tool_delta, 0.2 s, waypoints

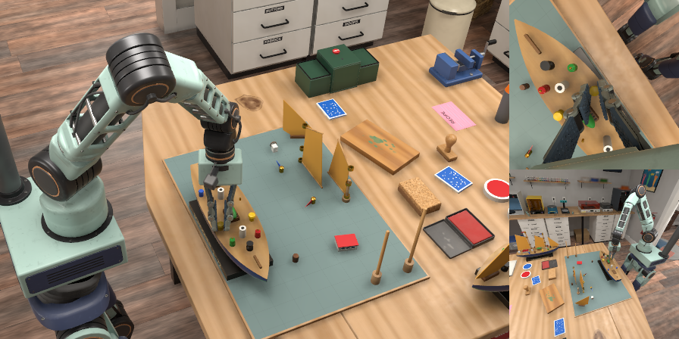R -48 1133 1018, 0 99 -17, -100 -1 -6, 15. Base. Camera 1254, 2 69 73, 100 -3 0

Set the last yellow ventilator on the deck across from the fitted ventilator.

R499500505500500500485 B500500500
